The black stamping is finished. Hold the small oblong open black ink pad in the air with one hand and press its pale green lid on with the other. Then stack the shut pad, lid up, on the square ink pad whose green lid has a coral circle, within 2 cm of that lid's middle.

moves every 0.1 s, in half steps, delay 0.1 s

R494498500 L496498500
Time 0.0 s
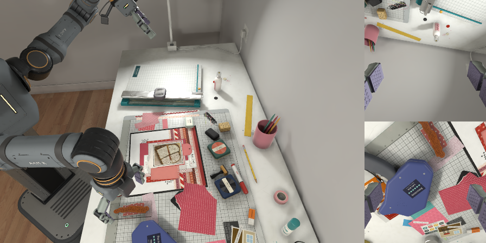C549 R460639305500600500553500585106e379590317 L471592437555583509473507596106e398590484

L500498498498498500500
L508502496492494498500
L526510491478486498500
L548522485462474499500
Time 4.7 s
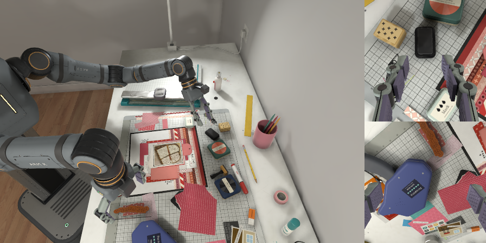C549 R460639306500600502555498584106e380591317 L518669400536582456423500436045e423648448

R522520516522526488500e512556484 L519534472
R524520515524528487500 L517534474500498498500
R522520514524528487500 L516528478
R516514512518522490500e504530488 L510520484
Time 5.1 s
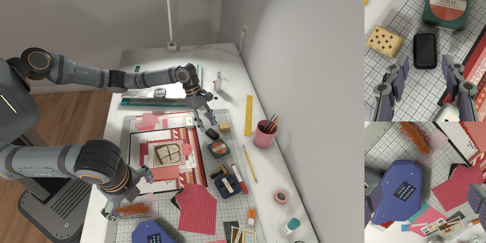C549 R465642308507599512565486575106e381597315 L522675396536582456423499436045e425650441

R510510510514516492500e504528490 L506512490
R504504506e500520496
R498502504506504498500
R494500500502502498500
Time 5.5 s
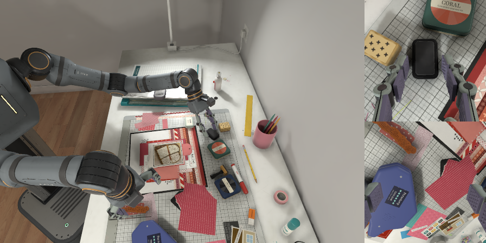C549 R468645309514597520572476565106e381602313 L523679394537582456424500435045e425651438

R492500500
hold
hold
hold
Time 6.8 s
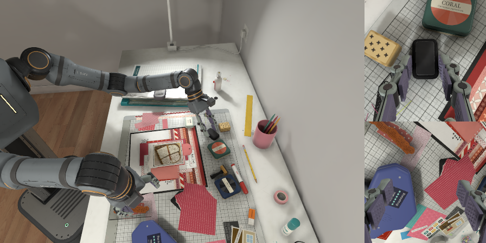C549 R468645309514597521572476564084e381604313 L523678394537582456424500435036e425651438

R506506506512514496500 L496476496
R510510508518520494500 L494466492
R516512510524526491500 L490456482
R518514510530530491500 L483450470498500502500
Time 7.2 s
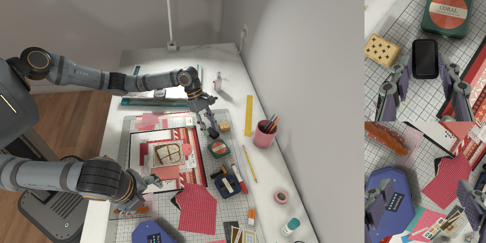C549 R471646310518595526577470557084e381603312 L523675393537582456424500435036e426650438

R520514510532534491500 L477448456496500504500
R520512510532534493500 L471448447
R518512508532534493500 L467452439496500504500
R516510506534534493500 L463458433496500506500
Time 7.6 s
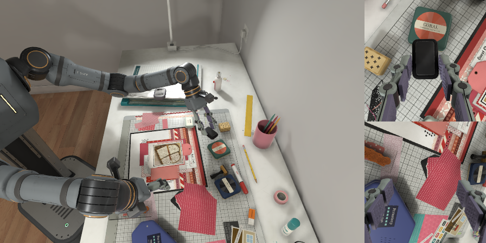C549 R475649312528588538584458535084e381612310 L520667386536582455424498435036e427649435

R512508506534534495500 L460464429494500506500
R512506504536532495500 L460468425494500506500
R512506504536532497500 L460470425494500506500
R510504500536530497500 L458472425494502506500
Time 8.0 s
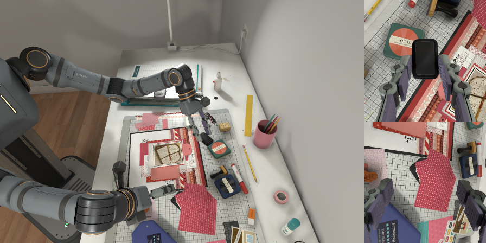C549 R478650313538579548587452509084e379620309 L514661374533582453424493435036e427651429

R508504500536530499500 L458472425496500506500
R504502498536530499500 L460470425494500506500
R502500498536530499500 L460470425496500506500
R500498496536530499500 L460472425494500506500
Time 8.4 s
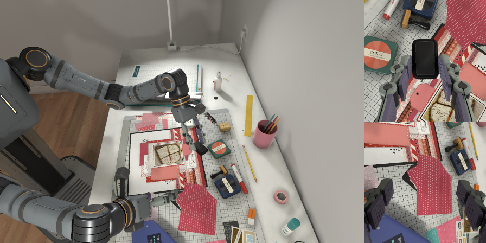C549 R480651313548568556587453483084e378628307 L508657361530581451425489435036e427652420

R498496494538528501500 L458472425494500506500
R496496494540526501500 L458472425494500506500
R494496492540526503500 L460472425494502506500
R492496492540526503500 L460470425494502506500
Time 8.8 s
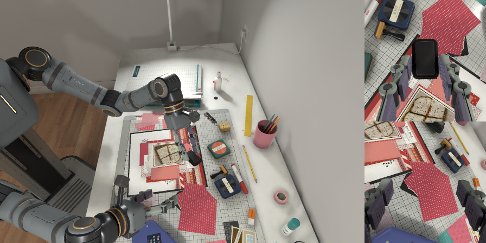C549 R480651312557556561582460460084e374637307 L501653349527581448425484435036e426653410

R488496490540524503500 L460470425
R486496490540524503500 L458470425494500504500
R484496490540522503500 L458472427494500504500
R482496490542522503500 L458474429494500506500
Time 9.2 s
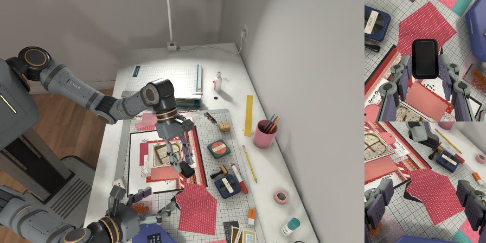C549 R479651310565543563576474440084e370645307 L495648336525580446425480436036e425651400

R482496492542520503500 L461478435
R484498494540518505500 L459482439496500504500
R492500500534514503500 L457490449
R502502508526510503500 L457494457
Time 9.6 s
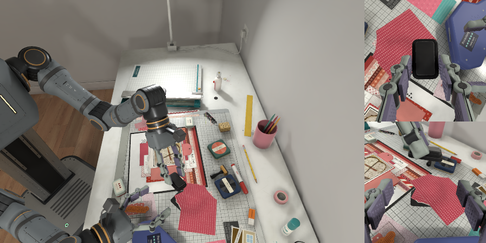C549 R477651309571530564568492427084e365653307 L489645325523580444426476437036e422650391

R514506518516508502500 L461498465
R523506524510504502500 L465500471
R523506524504502500500 L474500479
R516502518 L482500486
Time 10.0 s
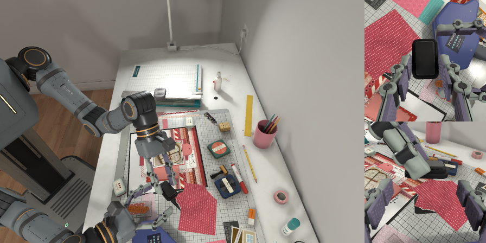C549 R479652311573524563565500424084e365655309 L483645319522579443426476437036e417651385

R508502512
R502500506 L494498498
hold
hold
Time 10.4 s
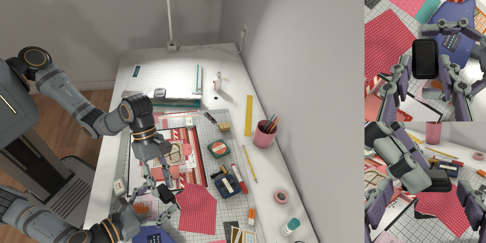C549 R481652313574524563565500424084e366653310 L481645318522579443426476437036e416652383

hold
hold
R496496500
R494494500 L500500502
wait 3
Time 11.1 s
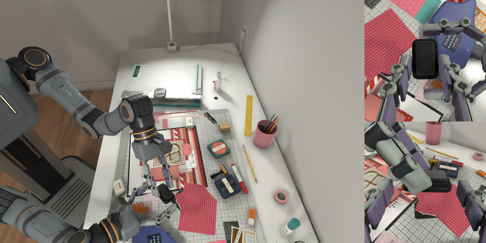C549 R481652313574524563565500424084e366653310 L481646318522579443426476437036e416652384

R500500502500500500460
R504502502500500500460
R504502502500500500460
R502500502500500500460
R498498500500500500460
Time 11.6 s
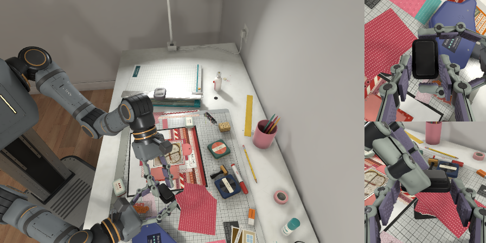C549 R482653313573524563565500424062e366653310 L481646318522579443426476437036e416652384

R496496502500500500460
R496496502500500500490
R498496502500500500490
R498498502500500500490
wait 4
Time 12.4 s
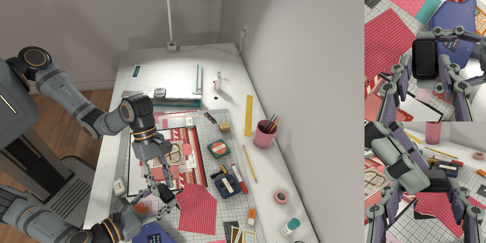C549 R482653313574524563565500424057e366653310 L481646318522579443426476437036e416652384

L498496500500498500518
hold
hold
L498498500500500500500
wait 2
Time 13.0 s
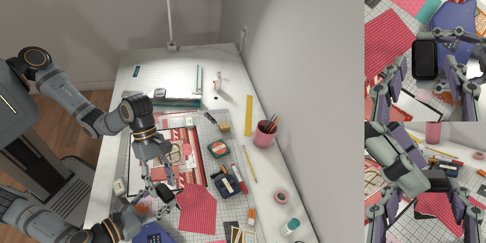C549 R482653313574524563565500424057e366653310 L481645318522579444427476436054e416652383

L498494502
L500488506
L508480516500502498500
L521476532502504498500
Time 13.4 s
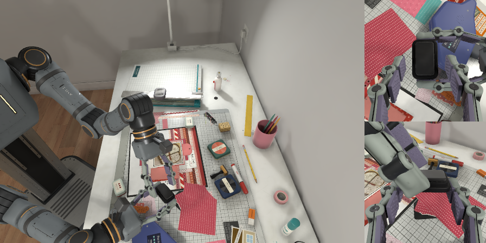C549 R482653313574524563565500424057e366653310 L482645318522580444427476437054e416652384

L533478553504510498500
L544484575506514496500
L546494597506520494500
L540508615508524494500
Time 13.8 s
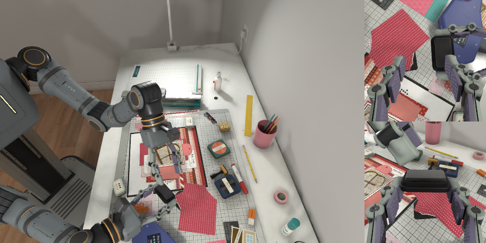C549 R482653313574524563565500424057e366653310 L487642327521580444423478440054e422649389

L529518625508528494500
L521526632510530492500
L517528632510530492500
R496496500 L515530634512532492500
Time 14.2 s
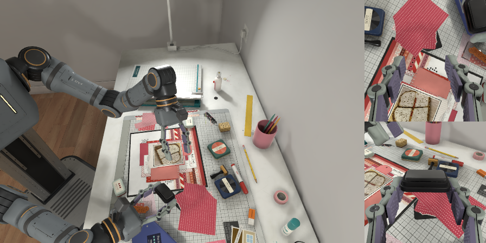C549 R482653313574524563565500424057e366653310 L493645348515582445413484453054e428649406

L515530634512532492500
L515530634512532492500
L515530634510530492500
L515528634510530492500
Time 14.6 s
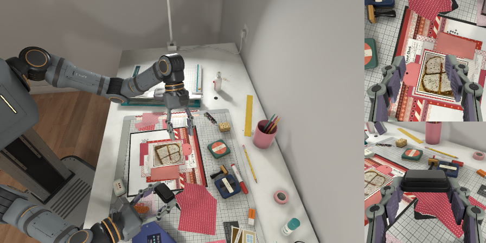C549 R482653313574525563565500424057e366653310 L495650370509585448405491469054e429648425

L515530634510530492500
L515530632512530492500
L515534628510526492500
L515538622508522494500
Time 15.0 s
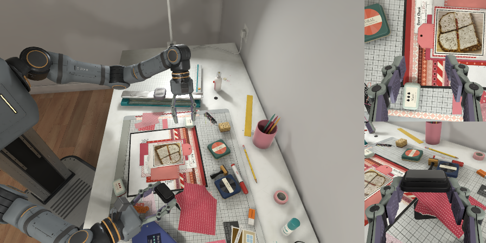C549 R482653313574525563565500424057e366653310 L498656393504587452401497486054e428644442

L514542610506516496500
L512544594504510498500
L510538572504506498500
L507530550
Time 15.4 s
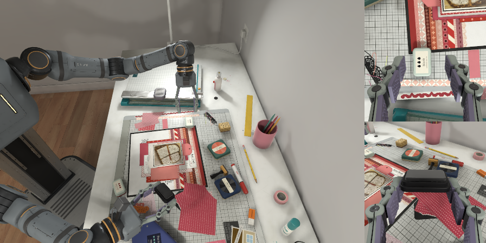C549 R482653313574525563565500424057e366653310 L501663411502589454400499495054e425641452

L503518530
hold
hold
hold
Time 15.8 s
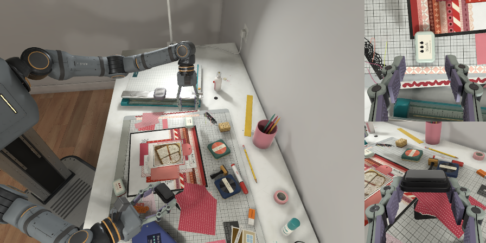C549 R482653313574525563565500424057e366653310 L502667416502589454400500496054e424640455

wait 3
L496498498
hold
hold
L496502494500500500503
L498508490500498500503
L498520482500498500503
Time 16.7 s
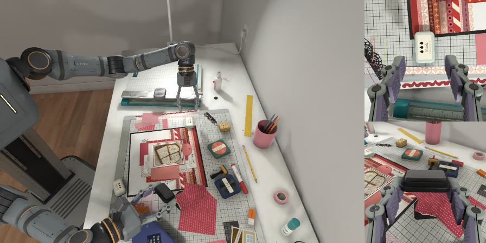C549 R482653313574525563565500424057e366653310 L502667416502589455400500496056e424640455

L497530476
L497538470
L497540468500498500500
L499536474
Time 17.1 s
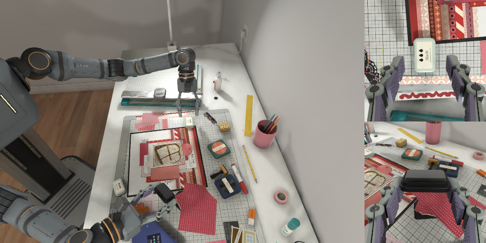C549 R482653313574525563565500424057e366653310 L502672412502589455400500495057e424643453

L498528480
L498518488
L496510492
L498504496
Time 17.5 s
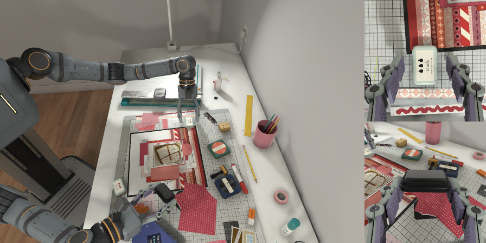C549 R482653313574525563565500424057e366653310 L502677408502589455400500494057e423646450

L498500498
hold
hold
L496496500500500498460
L496498500500500498460
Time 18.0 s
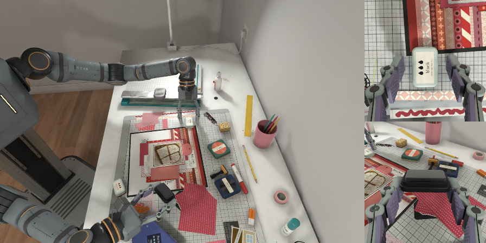C549 R482653313574525563565500424057e366653310 L502678408502589455400500494057e423646450

L496498500500500500460
L498498500500500500460
L498496500500500500460
L498496500500500500464
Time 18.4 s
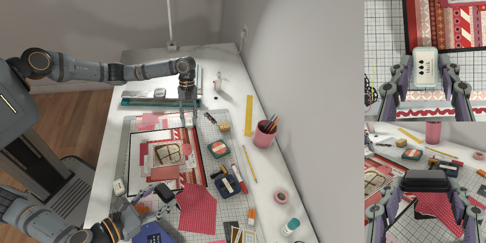C549 R482653313574525563565500424057e366653310 L502678408502589455400500494036e423646450

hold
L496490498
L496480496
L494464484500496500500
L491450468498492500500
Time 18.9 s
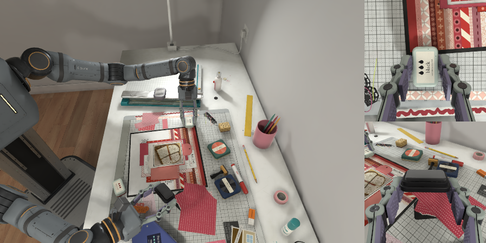C549 R482653313574525563565500424057e366653310 L502677408502589455400500494036e423646450

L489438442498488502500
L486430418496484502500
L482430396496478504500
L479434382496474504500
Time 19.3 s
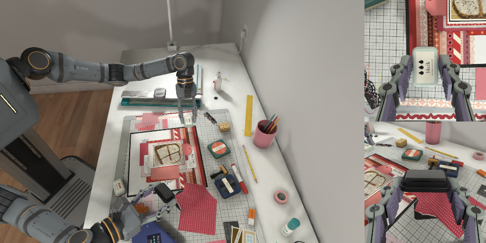C549 R482653313574525563565500424057e366653310 L501668400504589454401499488037e425646447

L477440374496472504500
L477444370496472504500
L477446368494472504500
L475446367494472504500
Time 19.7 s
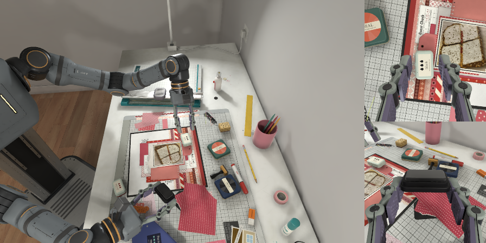C549 R482653313574525563565500424057e366653310 L498658380510588454404496473036e428649433

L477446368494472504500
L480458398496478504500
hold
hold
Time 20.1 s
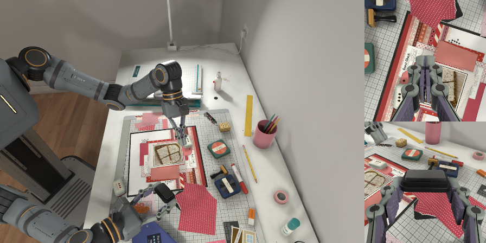C549 R482653313574524563565500424057e366653310 L495650358515587453409493458000e429649414

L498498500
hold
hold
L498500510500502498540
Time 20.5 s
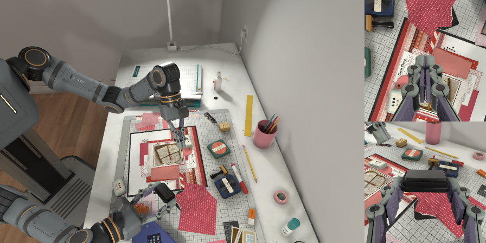C549 R482653313574525563565500424057e366653310 L495649356515587453410492456000e429649412

L499506526500504498540
L499514552500506496540
L502522576498508494540
L502528600498512492538
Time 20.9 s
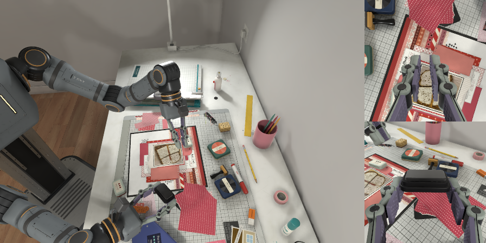C549 R482653313574524563565500424057e366653310 L495650360515587453410493458019e428650416

L502534614498514490500
L503540618498516490500
L502546612498514492500
L502548592498512494500
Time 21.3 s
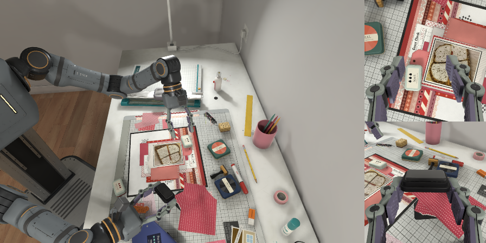C549 R482653313574525563565500424057e366653310 L495656377516585451407497464056e425651437

L501548568498508496500
L499542540
L498534520500502498500
L496520508
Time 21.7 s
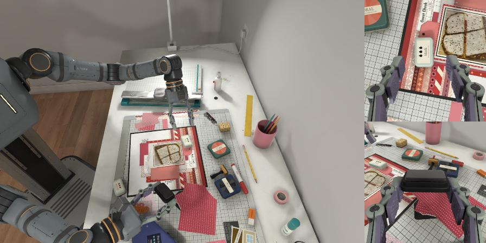C549 R482653313574525563565500424057e366653310 L496665390516584449405500470056e420648454

hold
hold
L498498500
hold
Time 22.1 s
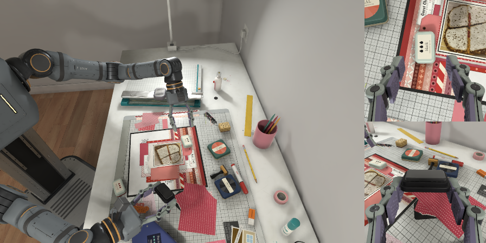C549 R482653313574525563565500424057e366653310 L496667391516584449405500470057e419648455

hold
L498502494
L500506490
L502518480
L505526474
L505534468
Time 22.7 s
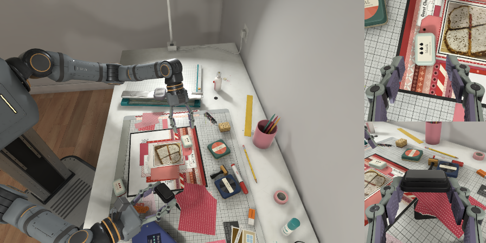C549 R482653313574525563565500424057e366653310 L496669390516584449405500470056e419649453

L507536468
L505532472
L504524478
L502516486
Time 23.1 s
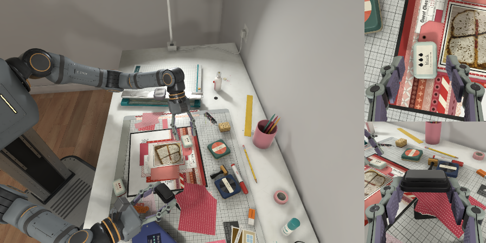C549 R482653313574525563565500424057e366653310 L498675385516584449404500470057e419654446

L500510492
hold
hold
L498498500500502500500
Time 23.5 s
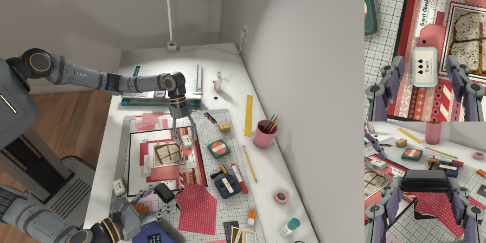C549 R482653313574525563565500424057e366653310 L499678383516584449404500470057e419655444

hold
hold
hold
L498496500498500508460
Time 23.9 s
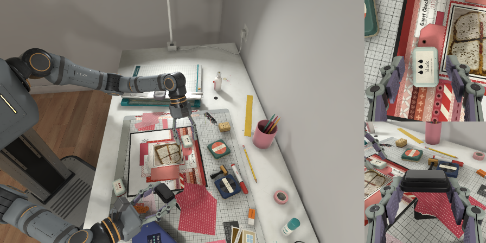C549 R482653313574525563565500424057e366653310 L499678383515584448404500471057e419655444

L500496502494500516460
L500496500494500516460
L498496500496500510460
L496496500500500504460
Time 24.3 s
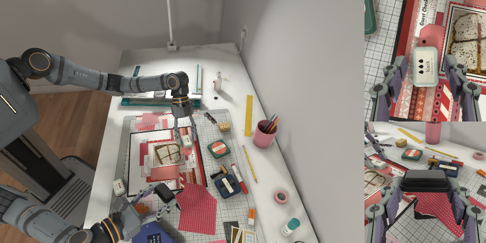C549 R482653313574525563565500424057e366653310 L499678383510584446404493471046e421654442

L496496500500500500464
hold
L498498500
hold
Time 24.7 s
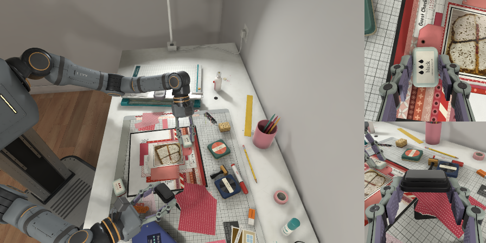C549 R482653313574525563565500424057e366653310 L499678383508584446405491472036e421654441

hold
hold
L498498500
L500498502
hold
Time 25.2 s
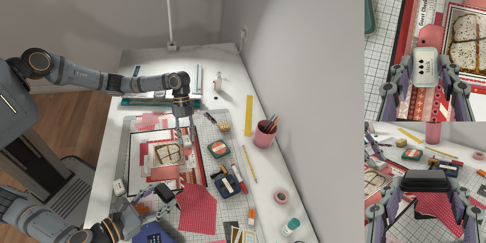C549 R482653313574525563565500424057e366653310 L499678383508584446405491472036e421654441

hold
hold
L496490500500498500500
L496480496
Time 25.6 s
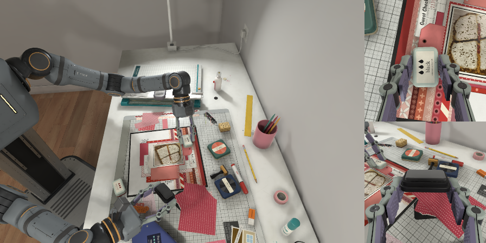C549 R482653313574525563565500424057e366653310 L499678383508584446405491472036e421654441

L494462486500496500500
L493444470500494500500
L489428446498490500500
L486420424498486500500
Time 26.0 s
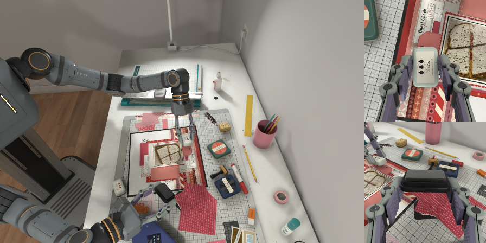C549 R482653313574525563565500424057e366653310 L499672381510584446405491469036e422653440

L480420402496482500500
L478422388496478500500
L477426380496476500500
L477428376494476500500
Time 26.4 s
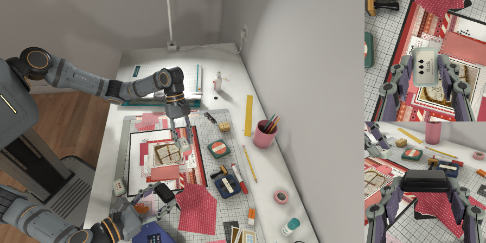C549 R482653313574525563565500424057e366653310 L496659365515583446409490459036e425654429

L475430375494476500500
L475432375494476500500
L475432375496474500500
L473436377496476500500
